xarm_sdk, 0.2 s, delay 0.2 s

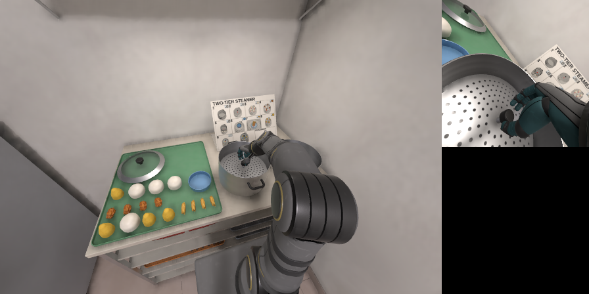R 462 -102 116, 3 -1 -100, 98 18 2, 32, tips 12 17 104, 18 62 106, 4 62 105. Base. Camera 21 135 618, 73 -21 -65, -27 -96 0
arm.set_servo_cartesian([462.4, -102.2, 115.7, 178.7, 0.8, 100.1])
arm.set_gripper_position(336)
arm.move_thumb(12.5, 17.2, 104.3)
arm.move_index(18.2, 61.6, 105.8)
arm.move_middle(3.6, 61.7, 105.4)
base.move(0.0, 0.0, 0.0)

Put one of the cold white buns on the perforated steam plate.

arm.set_servo_cartesian([468.8, -35.0, 168.1, 179.0, 0.7, 104.3])
arm.set_gripper_position(812)
arm.move_thumb(12.4, -6.3, 104.4)
arm.move_index(18.2, 84.3, 105.5)
arm.move_middle(3.6, 84.6, 105.5)
base.move(0.1, 0.1, 0.0)
